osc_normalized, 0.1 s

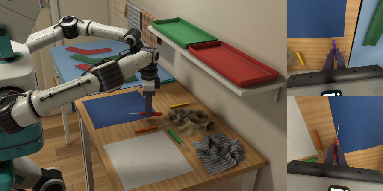R 560 -102 819, 1 1 -100, 40 92 1, 10. L 658 120 830, 31 3 -95, -13 99 -1, 10. Base. Camera 96 -1138 1554, 34 80 -50, 92 -39 0

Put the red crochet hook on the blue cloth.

[-0.008, 0.037, 0.004, 0.002, 0.007, -0.093, 0.89, -0.033, 0.093, 0.011, -0.001, -0.002, 0.024, 0.89, 0.000, 0.000, 0.000]
